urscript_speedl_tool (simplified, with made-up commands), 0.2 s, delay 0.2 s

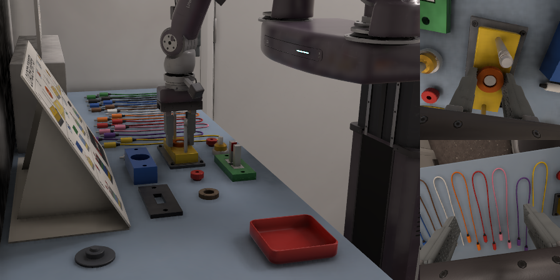R -56 205 1492, 0 100 0, 33 0 -94, 94. L -64 371 1204, 1 100 0, -96 1 -28, 38. Base. Camera 1264, 0 29 96, 100 -1 0

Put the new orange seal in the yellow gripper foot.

right: speedl(in_tool([0.000, 0.000, 0.000, 0.00, 0.00, 0.00]), a=5)
right: rq_move(0)
left: speedl(in_tool([-0.002, 0.003, -0.005, 0.00, 0.00, 0.00]), a=5)
left: rq_move(112)
set_base([0.000, 0.000, 0.00])
